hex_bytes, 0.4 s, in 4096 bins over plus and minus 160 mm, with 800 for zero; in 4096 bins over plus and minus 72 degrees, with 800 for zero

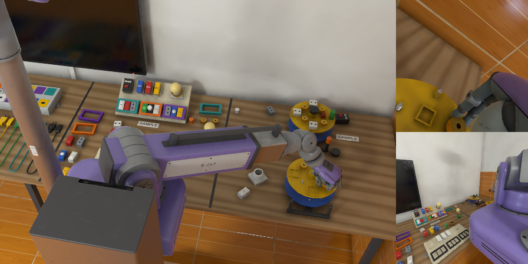R 438 1212 913, -1 100 2, 94 1 -33, 17, tips 14 31 122, 24 63 123, 6 62 123, -8 29 65, -17 31 57. Base. Camera 1312, 0 72 69, 100 0 0

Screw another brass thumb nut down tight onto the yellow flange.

7F98028017F7802D74FB8800800800800800800800800800800800800800800800800800800
